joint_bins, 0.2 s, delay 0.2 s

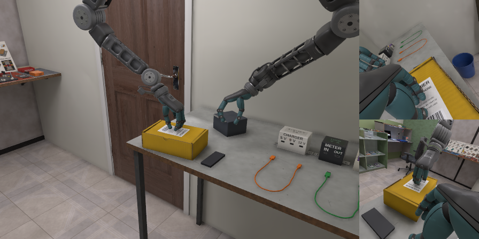R joints 24 45 -88 93 -87 42 113, 156 -110 124, -37 1 -93, -15 99 7, 36, tips 15 21 124, 21 72 125, 4 73 125, -13 73 122. L joints 0 48 -83 101 26 -16 -27, 68 101 87, 0 -2 -100, 1 100 -2, 14, tips 15 -32 124, 23 -61 125, 6 -61 125, -10 -40 66. Torso joints 739. Base. Camera -846 -398 539, 83 42 -37, 46 -89 0

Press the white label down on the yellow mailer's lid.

128 127 128 128 128 128 128 96 128 128 128 128 128 128 128 128 128 128 128 128 128 129 128 129 128 128 128 181 128 151 127 128 112 128 128 112 128 128 128 128 128 128 128 128
